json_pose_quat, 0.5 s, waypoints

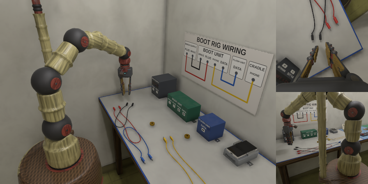R 315 509 910, 1 0 -100, -99 16 -1, 28. Base. Camera 413 -717 1529, -1 89 -45, 100 0 -2
{"arm": {"position": [0.315, 0.509, 0.910], "rotation": [0.001, -0.648, 0.762, -0.004], "gripper": 0.028}, "base": [0.000, 0.000, 0.000]}

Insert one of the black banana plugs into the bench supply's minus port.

{"arm": {"position": [0.315, 0.509, 0.890]}}
